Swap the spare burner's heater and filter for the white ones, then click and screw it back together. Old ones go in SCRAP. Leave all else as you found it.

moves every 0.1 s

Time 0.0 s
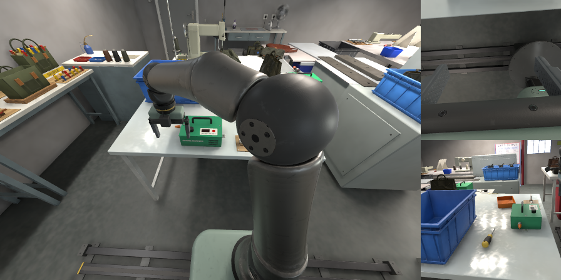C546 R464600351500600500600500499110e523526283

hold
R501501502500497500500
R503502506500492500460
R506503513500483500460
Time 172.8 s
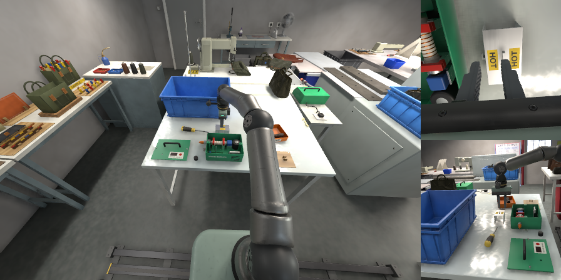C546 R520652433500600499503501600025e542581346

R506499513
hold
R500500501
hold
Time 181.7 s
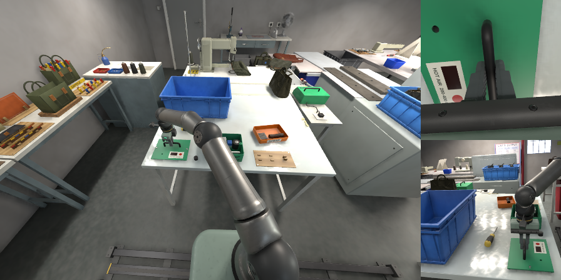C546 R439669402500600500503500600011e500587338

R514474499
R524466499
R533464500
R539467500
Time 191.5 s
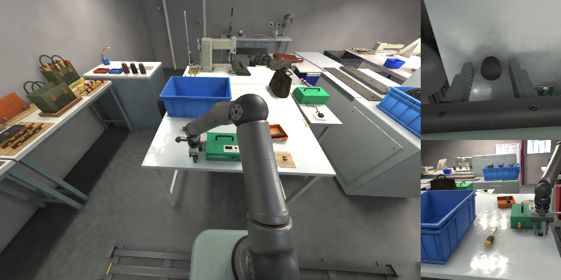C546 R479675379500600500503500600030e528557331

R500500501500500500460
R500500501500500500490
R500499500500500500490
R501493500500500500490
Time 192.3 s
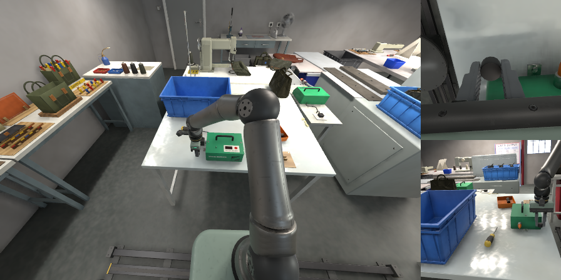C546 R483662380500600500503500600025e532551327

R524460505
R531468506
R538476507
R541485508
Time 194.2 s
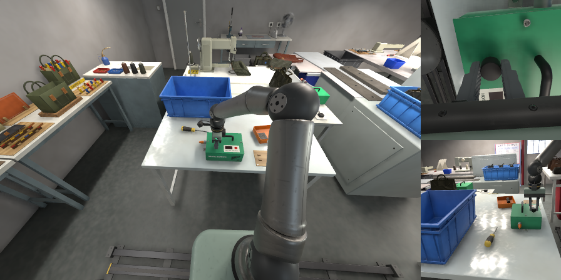C546 R510653385500600500503500600025e548545321

R500510500
R500511500
R500513500
R501515500
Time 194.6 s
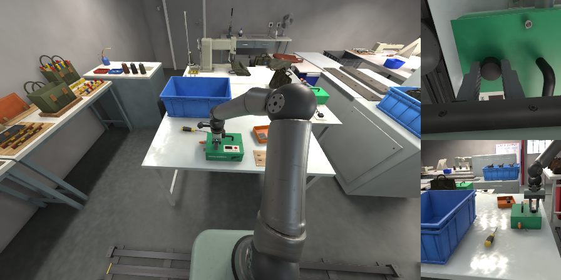C546 R510655386500600500503500600025e548546322

hold
hold
R501509500
R501504500
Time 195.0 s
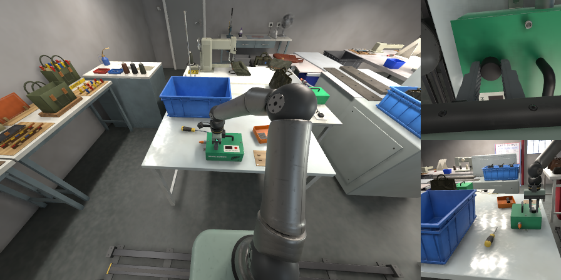C546 R510655386500600500503500600025e548545322

R501501500
R501499500
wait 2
R501499500500500500520
hold
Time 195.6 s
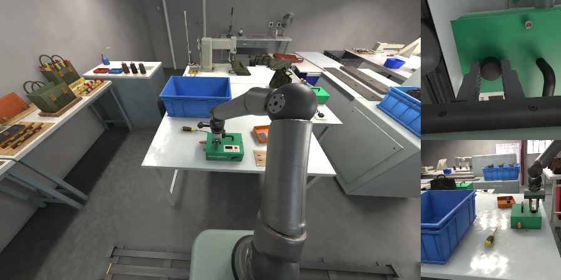C546 R510655385500600500503500600037e548545321

R500499500
hold
R500497500
R500491500
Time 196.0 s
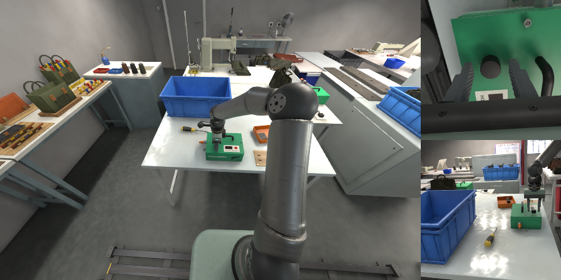C546 R510654385500600500503500600045e548545321

R500482502
R501474506
R504473515500500500510
R505480527
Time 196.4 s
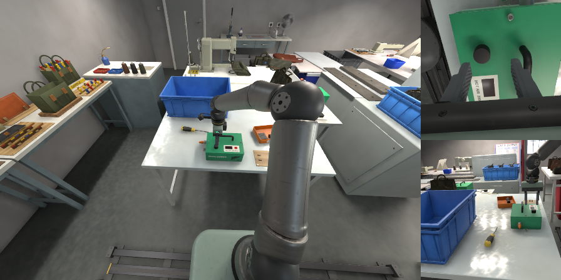C546 R511643390500600500503500600055e548543319

R507488536
R508492540
R508494541
R508496540
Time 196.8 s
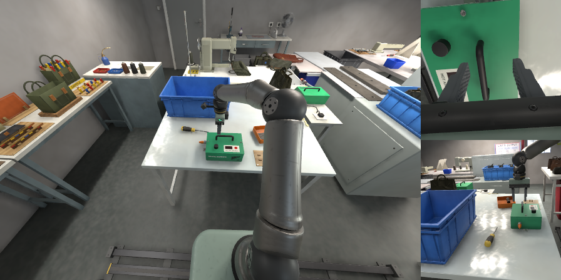C546 R514640408500600500503500600055e548551327

R507496533
R504497522
R503499512
hold
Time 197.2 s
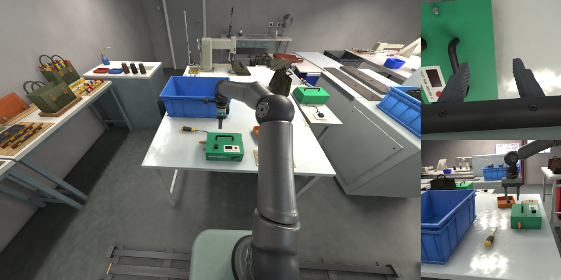C546 R516639416500600500503500600055e547559334

R500500501
hold
hold
B500503500
B501511500
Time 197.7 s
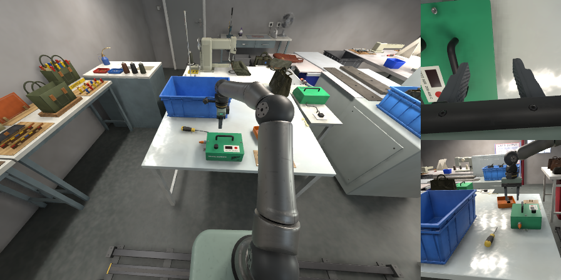C546 R516639416500600500503500600055e547559334

B501523500
B501534499
B501544499
B501552499
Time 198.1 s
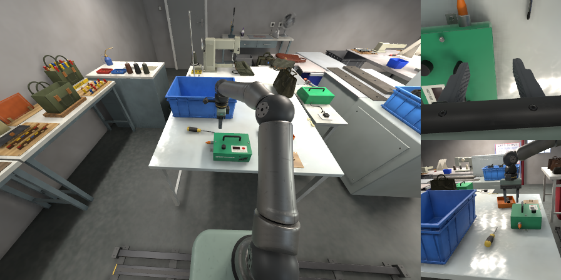C546 R515639416500600500503500600055e546559334

B502558499
B502562499
B501564499
B501564499
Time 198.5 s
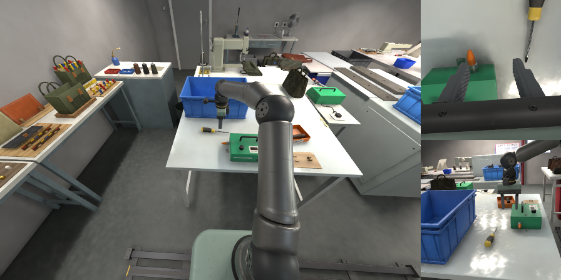C546 R516639416500600500503500600055e547559334

B502562499
B502557499
B501550499
B500542499
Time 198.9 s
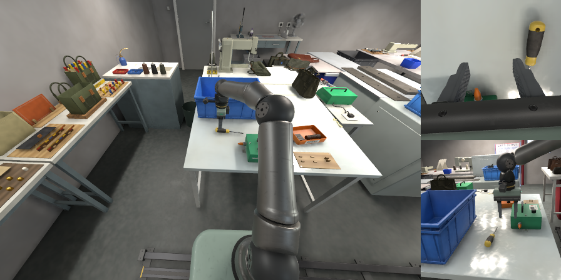C546 R516639416500600500503500600055e547559334

B500533499
B501522499
B501510500
hold
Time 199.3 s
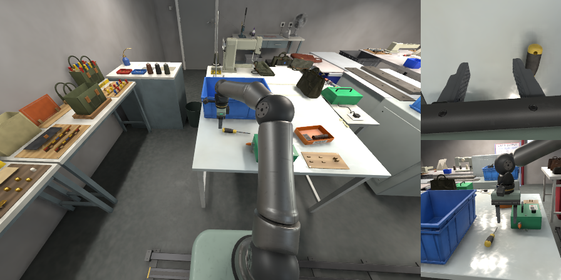C546 R516639416500600500503500600055e547559334

hold
hold
hold
R503504504
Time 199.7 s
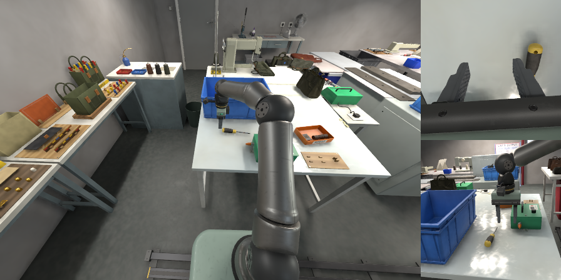C546 R516639416500600500503500600055e547559334

R506508510500501500500
R512515519500503501500
R516521526500503501500
R519525530500503501500
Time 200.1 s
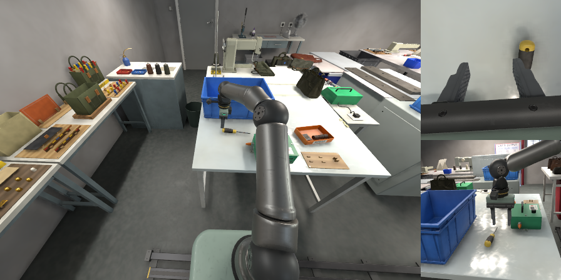C546 R520643422499600500506500600055e547567340

R518526531500504501500
R519525531501504501500
R517523529501503501500
R513517520501502500500
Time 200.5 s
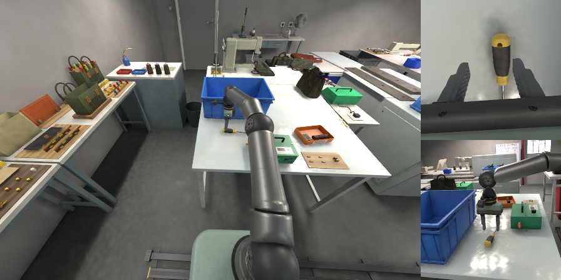C546 R528656437497600500512500599055e545587349

R508511513500502500500
R504504506
R501502502
hold
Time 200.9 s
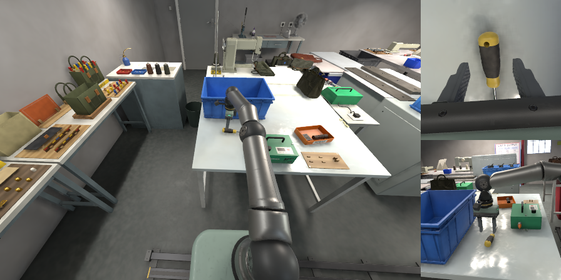C546 R530659440497600500513501599055e543596351

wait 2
R500500500
hold
R501500501
hold
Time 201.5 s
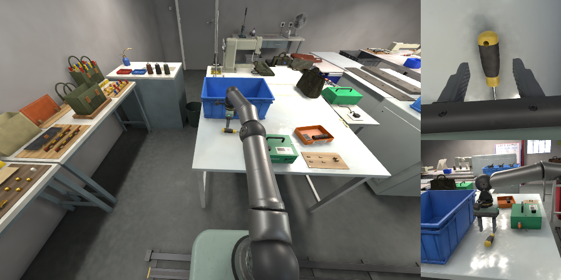C546 R531659441497600500513500599055e543596351

hold
hold
R499506499500500499497
R499514499500499499500
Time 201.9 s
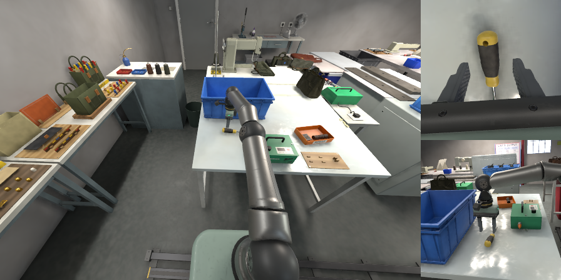C546 R531659441497600500513500599055e543596351

R499523499500499498500
R499530498500499498500
R498528499500499499500
R500521500
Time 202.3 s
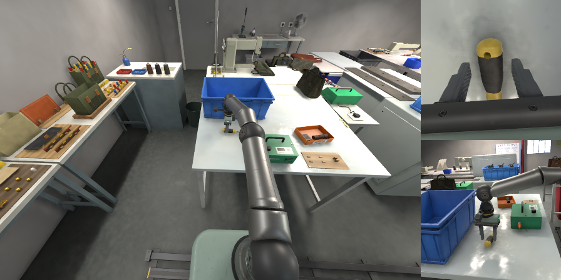C546 R530671440500600500512500599052e543599352

R500513500500500500497
R500507500500500500497
R500503500
hold
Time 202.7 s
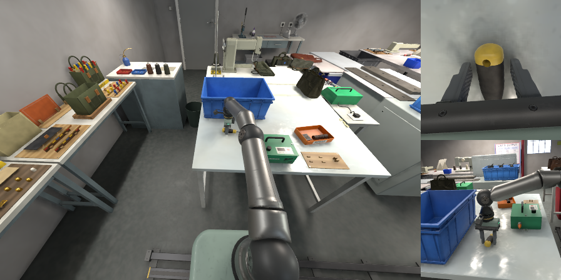C546 R530675440500600500512500599049e543601352

R500500500500500500497
hold
R500500500500500500497
hold
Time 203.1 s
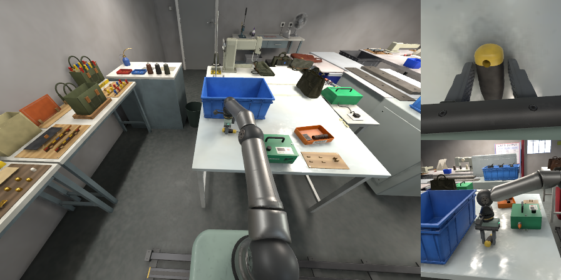C546 R530675440500600500512500599043e543601352

R500500500500500500497
hold
R500500500500500500497
hold
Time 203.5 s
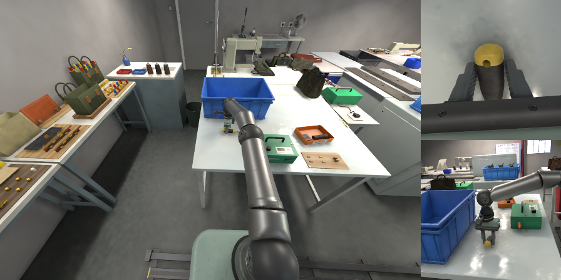C546 R530675440500600500512500599037e543601352

R500500500500500500497
hold
R500500500500500500497
hold
R500498500
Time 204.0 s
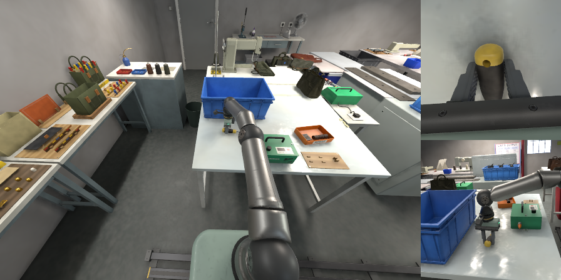C546 R530675440500600500512500599033e543601352

R500493499
R500484497500500501500
R499472492501500503500
R498462486501499505500
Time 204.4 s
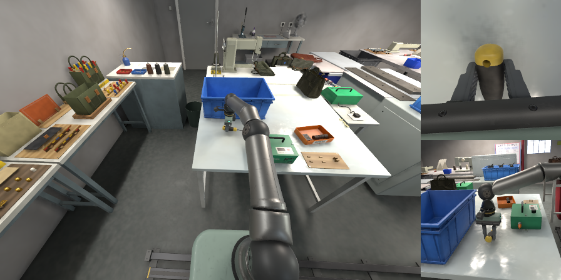C546 R530666438497600501511500599033e545594350

R497456479500499507500
R496456475500499509500
R496457472501498510500
R497460469501498511500e529457471
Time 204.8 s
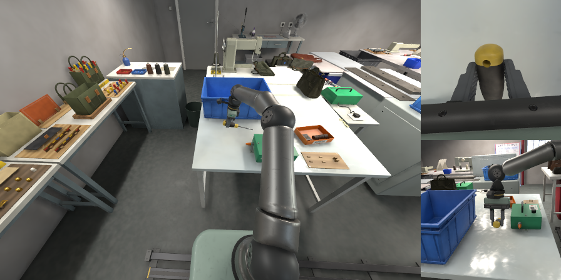C546 R528647426483599502509500600033e556572341

R497466464500499512500e532462468
R498471459500498514500
R499476456501498516500
R500482454501498516500
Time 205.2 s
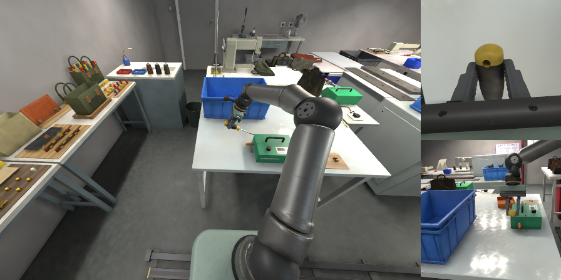C546 R528635408463593502507500600033e570556325

R502493453501498516500
R503503454501497517500
R506510457501498516500
R508513461501498514500
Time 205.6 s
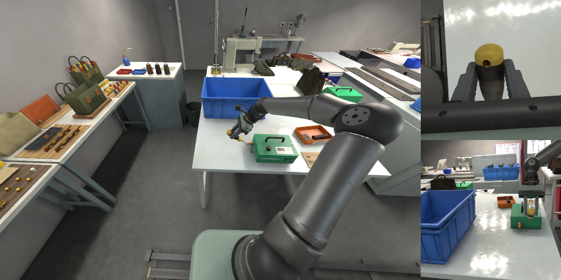C546 R530637389442582503504500600033e586550310

R512513472500498510500
R516511485500499506500
R513508494
R510504498
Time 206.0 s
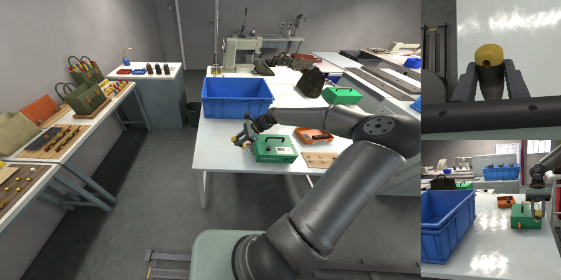C546 R535641382436577502503499600033e595553305

R505502500
hold
hold
hold
R503497500500500498500
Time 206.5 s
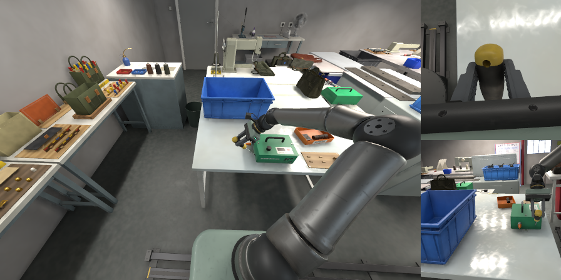C546 R536642382436577502503500600033e596554305

R506494500499500496500
R510490500499500492500
R515487500500500489500
R518485499500500487500
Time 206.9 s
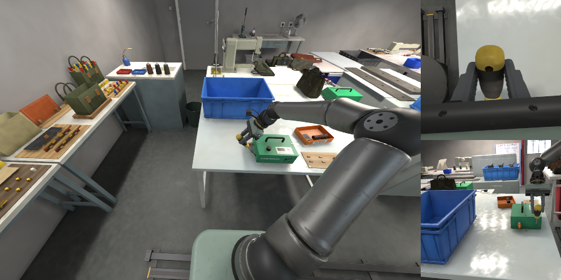C546 R542637382447585502502500600033e591548303

R521485499499500487500
R522486499499500486500
R523488499500500486500
R523489499500500486497
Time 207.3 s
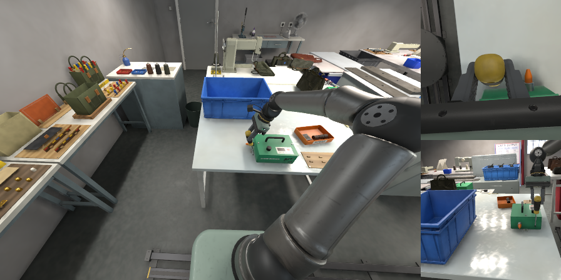C546 R552631382465594501503499600032e583541299

R525490499499500486500
R526492499499500486500
R526493499499500486500
R525495499499500486500
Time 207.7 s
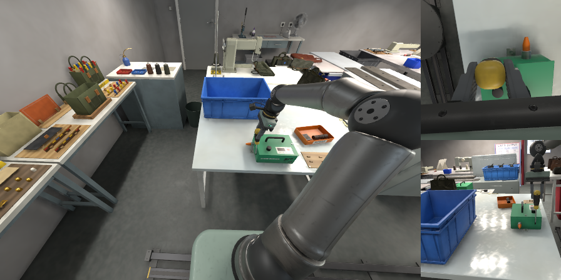C546 R563628382485599500503500600032e576537298

R523496500500500486500
R518498499500500488500
R510497499500500492500
R504492500500500496500
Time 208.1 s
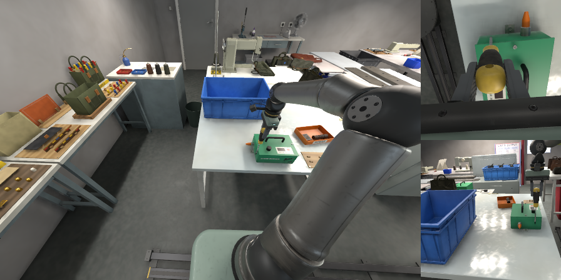C546 R569626382499600500503500600032e572535297

R500484500
R498474500
R497468500
R497471500
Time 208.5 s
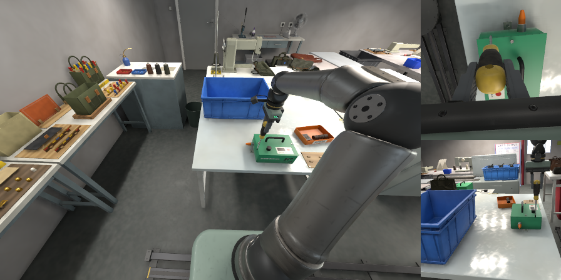C546 R568615382500600501503499600031e570533294

R499479501499497500500
R502491507499479500500
R505499513500461500500e519511510
R509501520500453500500
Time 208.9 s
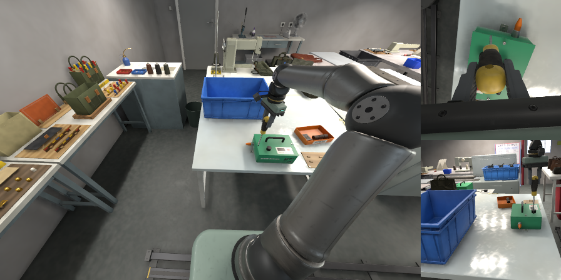C546 R570611386500600500463500593031e572534296

R511501524500452500500
R508502522500452500500
R506502515500455500500
R504501508500472500500
